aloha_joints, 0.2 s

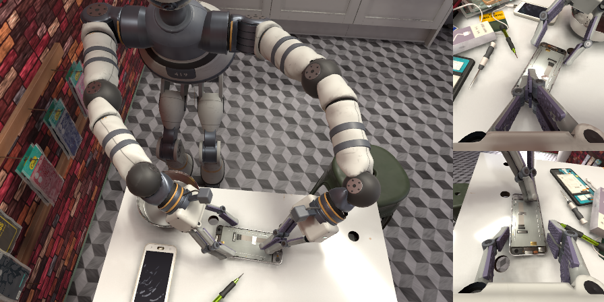R joints 117 -11 103 31 110 53 -56, 608 190 27, 20 76 -62, 98 -14 14, 71. L joints 140 36 35 39 0 -71 92, 626 287 34, 29 -65 -71, -91 -40 0, 0. Torso joints 308. Camera 891 196 745, -59 -3 -81, -8 100 2
[2.446, 0.620, 0.617, 0.689, 0.006, -1.241, 1.609, 0.00, 2.038, -0.190, 1.797, 0.533, 1.928, 0.925, -0.975, 0.60, 0.308]

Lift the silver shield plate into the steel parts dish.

[2.451, 0.618, 0.614, 0.704, 0.004, -1.228, 1.613, 0.00, 2.037, -0.170, 1.791, 0.563, 1.923, 0.923, -0.948, 0.68, 0.308]
